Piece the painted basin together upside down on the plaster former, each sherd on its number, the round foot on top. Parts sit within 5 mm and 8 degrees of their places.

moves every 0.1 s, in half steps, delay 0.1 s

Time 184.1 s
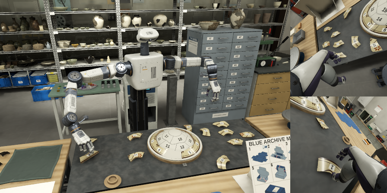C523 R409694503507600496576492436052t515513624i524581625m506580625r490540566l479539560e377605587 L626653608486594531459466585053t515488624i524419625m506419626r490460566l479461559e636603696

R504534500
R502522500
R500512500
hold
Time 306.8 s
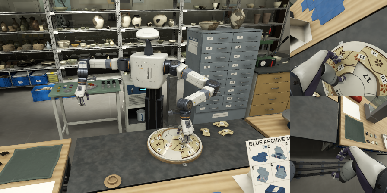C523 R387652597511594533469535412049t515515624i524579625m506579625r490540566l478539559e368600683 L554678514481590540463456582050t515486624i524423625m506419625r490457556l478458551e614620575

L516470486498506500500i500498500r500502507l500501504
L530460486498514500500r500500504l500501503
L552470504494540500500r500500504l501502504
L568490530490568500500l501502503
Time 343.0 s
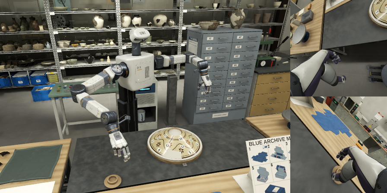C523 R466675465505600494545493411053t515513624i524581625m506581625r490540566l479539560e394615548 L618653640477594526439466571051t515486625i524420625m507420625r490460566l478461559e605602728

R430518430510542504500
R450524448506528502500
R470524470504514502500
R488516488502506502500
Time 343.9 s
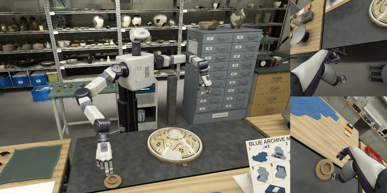C523 R452680452501600500518500402053t515513624i524581625m506581625r490540566l479539560e401620544 L618653640477594526439466571051t515486625i524420625m507420625r490460566l478461559e605602728

R512544500t500494500i500506500m500506500
R514560502e520518492
R510562500
R506556500500500500500
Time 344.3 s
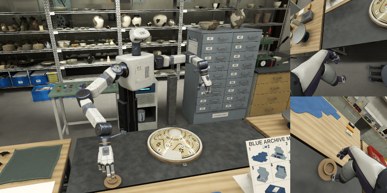C523 R454688452501600501518500402063t515508624i524586625m507586625r490540566l479539560e404623544 L618653640477594526439466571051t515486625i524420625m507420625r490460566l478461559e605602728

R502548502
R500536502
R500524500
hold
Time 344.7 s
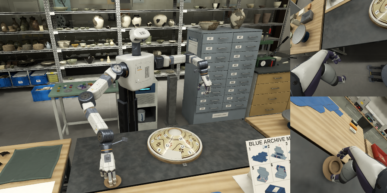C523 R454698452501600501518500402064t515507624i524586625m507587625r490540566l479539560e407627543 L618653640477594526439466571051t515486625i524420625m507420625r490460566l478461559e605602728

R500504500
hold
hold
Rt500506500i500495500m500495500
hold
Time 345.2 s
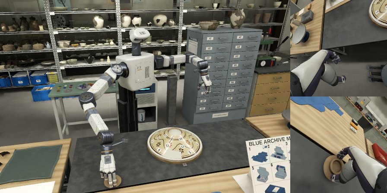C523 R454699452501600501518500402064t515507624i524586625m507586625r490540566l479539560e407628543 L618653640477594526439466571051t515486625i524420625m507420625r490460566l478461559e605602728

Rt500506500i500495500m500495500
Rt500499500i500495500m500495500
Ri500495500m500495500
Ri500495500m500495500
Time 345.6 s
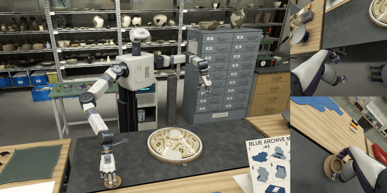C523 R454699452501600501518500402053t515511624i524579625m506580625r490540566l479539560e407628543 L618653640477594526439466571051t515486625i524420625m507420625r490460566l478461559e605602728

Ri500495500m500495500
Ri500495500m500500499
Rt500505500i500499500m500499500
Rt501510499i499499499m500498499r500501498l500500498
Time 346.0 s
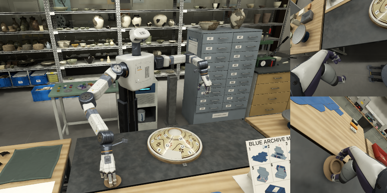C523 R454699452501600501518500402052t515508624i524575626m506577625r490540566l479539560e407628543 L618653640477594526439466571051t515486625i524420625m507420625r490460566l478461559e605602728

Rt501515499i499497499m500495499r500500497
Rt501513499i499495499r500500497l501500497
R502486500i500493499m500492498r500500497
R502460502r500500497l501501497
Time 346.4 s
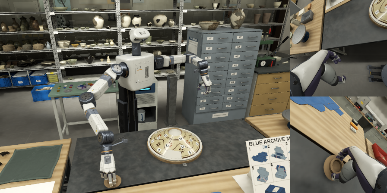C523 R454699452501600501518500402050t515512624i524576625m506577625r490540563l479539557e407628543 L618653640477594526439466571051t515486625i524420625m507420625r490460566l478461559e605602728

R516436512t500512499r500500497
R540426534r500500497l500500498
R568432558r500501497l500500498
R588444574
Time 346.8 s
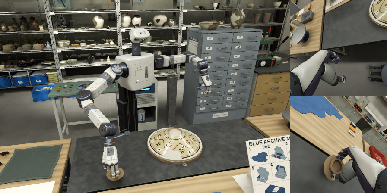C523 R460687456501600500518500402049t515511624i524576625m507576625r490540559l479540554e404623544 L618653640477594526439466571051t515486625i524420625m507420625r490460566l478461559e605602728

R600456584
R606462586r499501498l500501499e520502490
R606466588e532508486
R604466588500500502500e542514484
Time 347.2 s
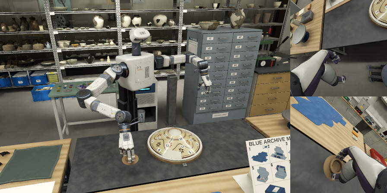C523 R480678473501600500518500402049t515511624i524575625m507576625r490541557l479540552e404622543 L618653640477594526439466571051t515486625i524420625m507420625r490460566l478461559e605602727

R606468592r500501499l500501499e554522482
R606470588e564522480
R608472588
R606472588
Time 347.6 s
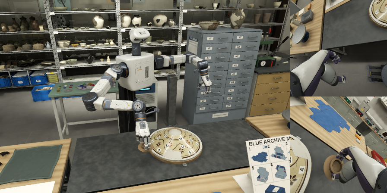C523 R502672491500600500518500402049t515511624i524575625m507576625r490542556l478542551e415626540 L618653640477594526439466571051t515486625i524420625m507420625r490460566l478461559e605602727

R606474590
R606474590
R606474590e608512494
R606474588e614508499
